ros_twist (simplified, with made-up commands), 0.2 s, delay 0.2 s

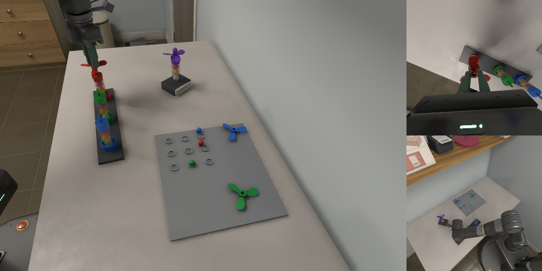R 323 442 152, 0 0 -100, 77 -64 0, 17. Base. Camera 670 -244 573, 1 69 -72, 100 4 5

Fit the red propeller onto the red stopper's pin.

twist: {linear: {x: 0.001, y: -0.001, z: -0.026}, angular: {x: 0.00, y: 0.00, z: 0.00}}
gripper: {position: 0.012}
cmd_vel: {linear: {x: 0.000, y: 0.000}, angular: {z: 0.00}}
